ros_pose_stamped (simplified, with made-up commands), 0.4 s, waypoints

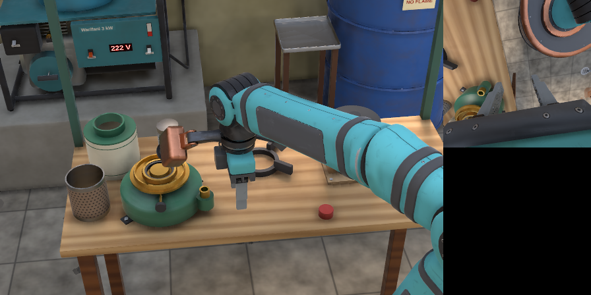R 399 45 879, 0 1 -100, -95 31 0, 55. Camera -520 509 1799, 71 -34 -62, -45 -89 -4
pose: {position: {x: 0.3987, y: 0.0449, z: 0.8789}, orientation: {x: -0.585, y: 0.811, z: 0.005, w: 0.004}}
gripper: {position: 0.0547}

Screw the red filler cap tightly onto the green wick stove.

pose: {position: {x: 0.3983, y: -0.0670, z: 0.8389}, orientation: {x: -0.701, y: 0.713, z: 0.000, w: 0.001}}
